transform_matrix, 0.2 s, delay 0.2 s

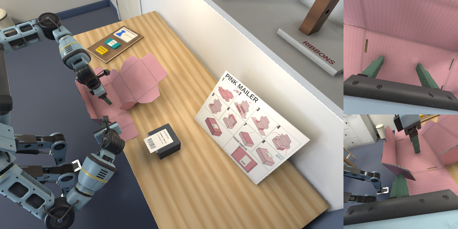R 434 -155 805, -5 86 -51, 100 7 1, 0. L 501 28 776, 22 1 -98, 3 -100 0, 84. Base. Camera 482 -763 1694, 26 48 -84, 88 -47 0
right matrix: -0.046 0.998 -0.051 0.434 0.507 0.068 0.860 -0.155 0.861 0.014 -0.509 0.805; gripper: 0.000
left matrix: 0.975 0.033 0.221 0.501 0.032 -0.999 0.010 0.028 0.221 -0.003 -0.975 0.776; gripper: 0.084
base: 0.000 0.000 0.000

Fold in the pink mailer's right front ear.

right matrix: -0.103 0.984 -0.144 0.436 0.502 0.177 0.847 -0.090 0.859 0.015 -0.512 0.806
left matrix: 0.976 0.032 0.214 0.501 0.026 -0.999 0.031 0.029 0.214 -0.024 -0.976 0.760
